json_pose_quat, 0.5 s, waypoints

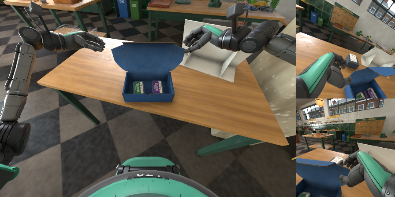R 586 -172 1045, 29 65 -70, 95 -12 28, 35, tips 15 22 124, 21 72 125, 4 72 126, -12 73 122, -28 75 110. L 617 224 1026, 1 -88 -47, -100 0 0, 35, tips 15 -22 124, 21 -72 125, 4 -72 126, -13 -72 122, -28 -75 109. Base. Head 0 46. Camera 143 -1 1264, 58 0 -81, 0 -100 0
{"right": {"position": [0.586, -0.172, 1.045], "rotation": [0.140, -0.656, -0.649, -0.359], "gripper": 0.035, "thumb": [0.015, 0.022, 0.124], "index": [0.021, 0.072, 0.125], "middle": [0.004, 0.072, 0.126], "ring": [-0.012, 0.073, 0.122], "little": [-0.028, 0.075, 0.110]}, "left": {"position": [0.617, 0.224, 1.026], "rotation": [0.363, 0.607, -0.605, 0.366], "gripper": 0.035, "thumb": [0.015, -0.022, 0.124], "index": [0.021, -0.072, 0.125], "middle": [0.004, -0.072, 0.126], "ring": [-0.013, -0.072, 0.122], "little": [-0.028, -0.075, 0.109]}, "base": [0.000, 0.000, 0.000], "head": [-0.001, 0.801]}

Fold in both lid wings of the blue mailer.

{"right": {"position": [0.613, -0.225, 1.025], "rotation": [0.360, -0.608, -0.606, -0.365], "thumb": [0.015, 0.022, 0.125], "ring": [-0.012, 0.072, 0.122]}, "left": {"position": [0.617, 0.225, 1.026], "middle": [0.004, -0.072, 0.125]}}
